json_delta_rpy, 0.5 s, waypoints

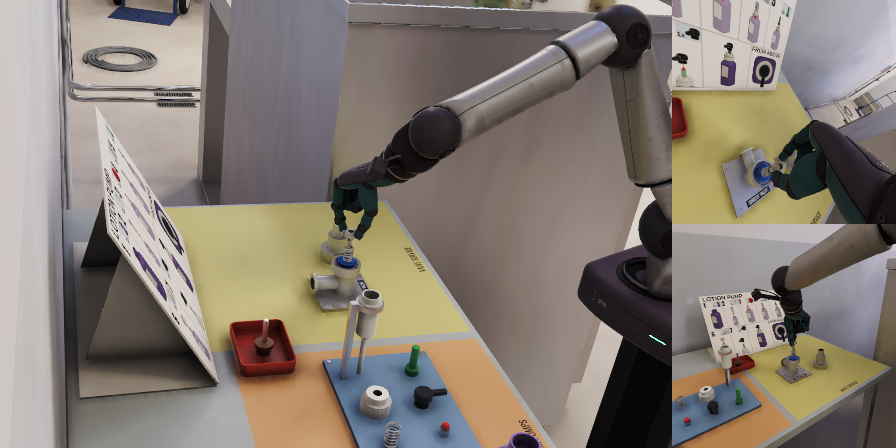R 535 -288 134, 0 0 -100, 30 -95 0, 7, tips 15 31 124, 16 62 126, 7 44 67, -10 41 60, -21 40 54. Base. Camera 1341 668 821, -55 -68 -48, -81 57 11

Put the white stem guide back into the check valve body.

{"arm": {"position": {"x": 0.0, "y": 0.5, "z": -20.2}, "grip": 0.00, "thumb": {"thumb_x": 0.0, "thumb_y": 3.0, "thumb_z": -1.0}, "index": {"index_x": 0.6, "index_y": -4.2, "index_z": -1.2}, "middle": {"middle_x": -0.1, "middle_y": -0.1, "middle_z": 0.2}, "ring": {"ring_x": -0.2, "ring_y": -0.7, "ring_z": 0.5}, "little": {"little_x": 0.4, "little_y": 0.0, "little_z": 0.1}}, "base": {"forward": 0.0, "left": -0.1, "turn_left": 0.0}}
